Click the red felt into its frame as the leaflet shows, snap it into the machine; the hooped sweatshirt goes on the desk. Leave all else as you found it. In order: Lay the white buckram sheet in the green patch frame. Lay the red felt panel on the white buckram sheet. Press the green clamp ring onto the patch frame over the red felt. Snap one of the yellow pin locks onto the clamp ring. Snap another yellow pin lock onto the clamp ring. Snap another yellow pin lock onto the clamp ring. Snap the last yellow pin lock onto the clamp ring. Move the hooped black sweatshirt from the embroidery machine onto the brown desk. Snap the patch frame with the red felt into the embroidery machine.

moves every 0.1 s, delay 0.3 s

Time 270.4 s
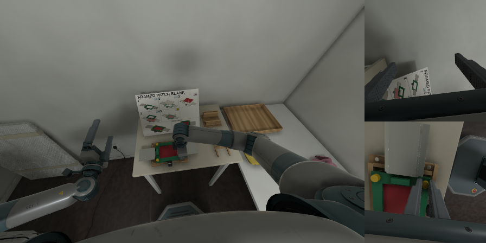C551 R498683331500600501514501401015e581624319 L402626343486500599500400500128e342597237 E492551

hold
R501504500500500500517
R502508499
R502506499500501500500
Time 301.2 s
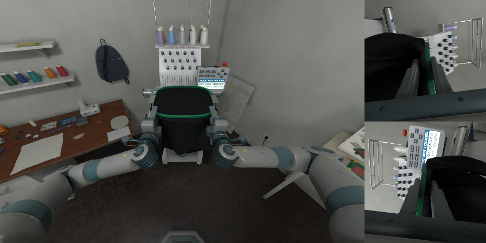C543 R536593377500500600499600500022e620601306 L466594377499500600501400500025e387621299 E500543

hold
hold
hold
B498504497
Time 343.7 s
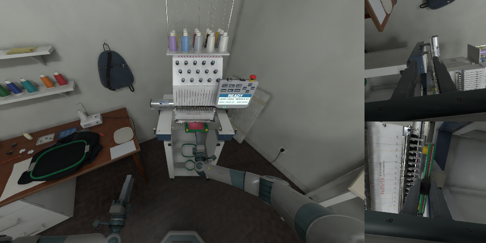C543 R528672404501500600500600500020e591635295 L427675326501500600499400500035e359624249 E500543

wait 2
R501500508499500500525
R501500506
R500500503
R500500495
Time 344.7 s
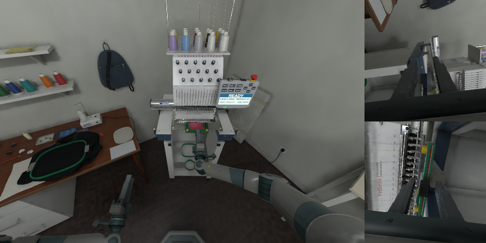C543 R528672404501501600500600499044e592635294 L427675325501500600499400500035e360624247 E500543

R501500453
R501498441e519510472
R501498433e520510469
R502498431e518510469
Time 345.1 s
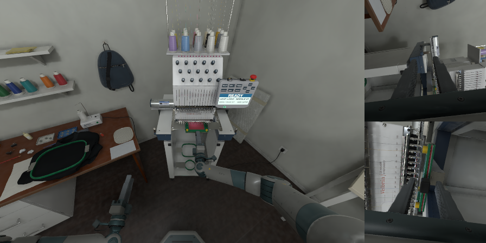C543 R528672398501501600500600499044e595637290 L427675325501500600499400500035e359624248 E500543

R501499432e516510468
R501499436e513510469
R501498447e509508474
R500498460
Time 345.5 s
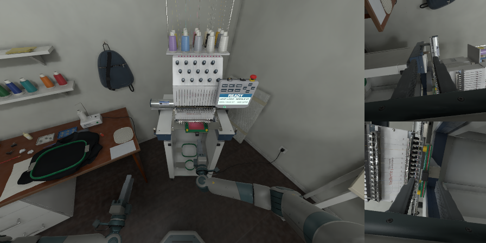C543 R528671376501501600500600499044e601640279 L427675326501500600499400500035e359624248 E500543

R500499476
hold
hold
hold
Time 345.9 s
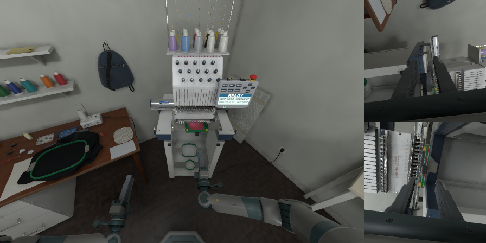C543 R527671360501501600500600499044e604642272 L427675326501500600499400500035e359624248 E500543

hold
hold
hold
hold
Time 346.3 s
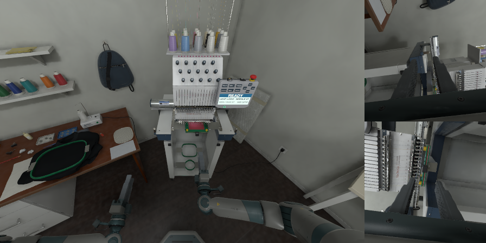C543 R528671358501501600500600499044e604642271 L427675326501500600499400500035e359624248 E500543

hold
hold
hold
hold
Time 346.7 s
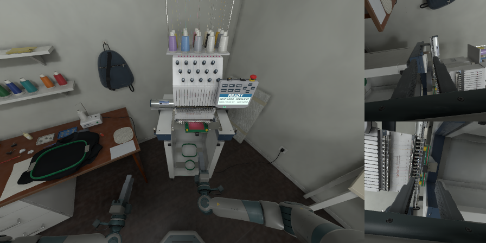C543 R528671358501501600500600499044e604642271 L427675326501500600499400500035e359624248 E500543

hold
hold
hold
hold
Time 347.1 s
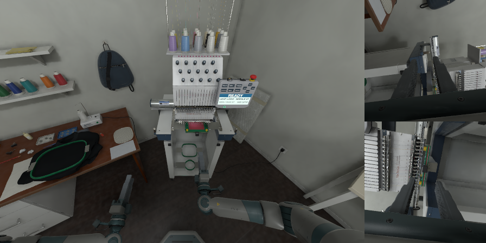C543 R528671358501501600500600499044e604642271 L427675326501500600499400500035e359624248 E500543

done
